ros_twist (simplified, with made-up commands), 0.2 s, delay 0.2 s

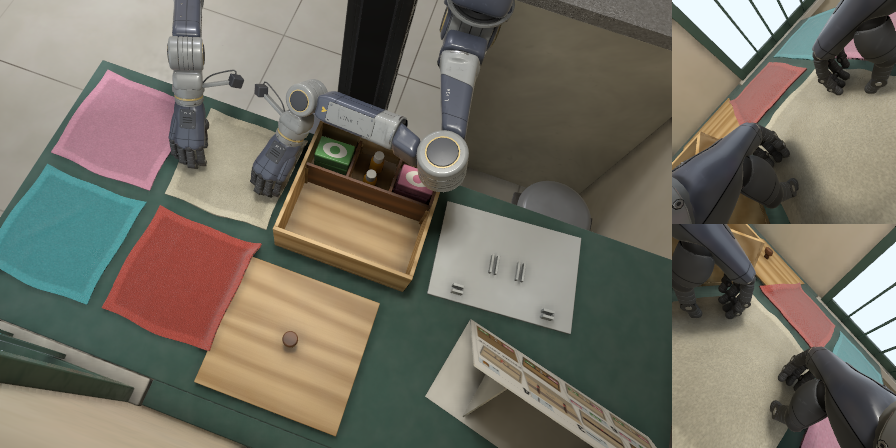R 404 -268 17, -1 0 -100, 96 27 -1, 30, tips 16 26 124, 21 71 125, 4 72 125, -12 69 122, -28 71 110. L 409 -98 16, -1 0 -100, -95 32 1, 33, tips 15 -24 124, 21 -71 125, 4 -71 125, -13 -69 122, -27 -71 109. Base. Camera 891 154 1130, -36 -6 -93, -33 94 7

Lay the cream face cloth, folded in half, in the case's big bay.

right_twist: {linear: {x: -0.002, y: 0.001, z: -0.002}, angular: {x: 0.00, y: 0.00, z: 0.00}}
right_gripper: {position: 0.005}
right_thumb: {thumb_x: 0.000, thumb_y: -0.017, thumb_z: 0.008}
right_index: {index_x: -0.002, index_y: -0.005, index_z: -0.001}
right_middle: {middle_x: 0.000, middle_y: -0.006, middle_z: -0.001}
right_ring: {ring_x: 0.000, ring_y: -0.013, ring_z: 0.000}
right_little: {little_x: 0.000, little_y: -0.013, little_z: 0.000}
left_twist: {linear: {x: 0.000, y: 0.000, z: -0.002}, angular: {x: 0.00, y: 0.00, z: 0.00}}
left_gripper: {position: 0.006}
left_thumb: {thumb_x: 0.002, thumb_y: -0.021, thumb_z: -0.005}
left_index: {index_x: 0.000, index_y: 0.019, index_z: -0.002}
left_middle: {middle_x: 0.000, middle_y: 0.006, middle_z: 0.000}
left_ring: {ring_x: 0.000, ring_y: 0.005, ring_z: 0.000}
left_little: {little_x: 0.000, little_y: 0.005, little_z: 0.000}
cmd_vel: {linear: {x: 0.000, y: 0.000}, angular: {z: 0.00}}
